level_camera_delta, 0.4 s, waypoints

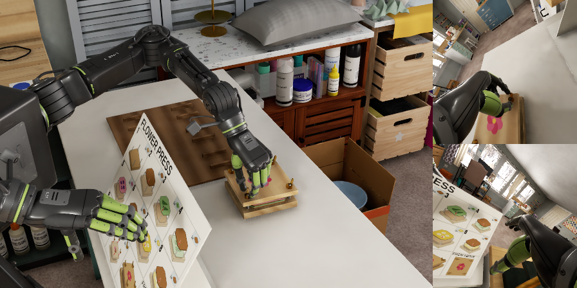R -193 603 667, 42 91 3, 90 -42 7, 96, tips 15 -12 123, 21 106 124, 4 107 125, -13 107 122, -28 105 102. L 48 795 1042, -1 100 0, -70 0 72, 7, tips 16 -31 125, 22 -62 126, 7 -44 74, -10 -40 66, -21 -39 59. Base. Camera 870, -2 54 84, 100 4 0

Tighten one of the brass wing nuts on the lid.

R500500500t499500500i500500500m500500500r500500500l499500500 L497480498500469500537t499526500i496475500m500500500r500500500l500500501 B500500500
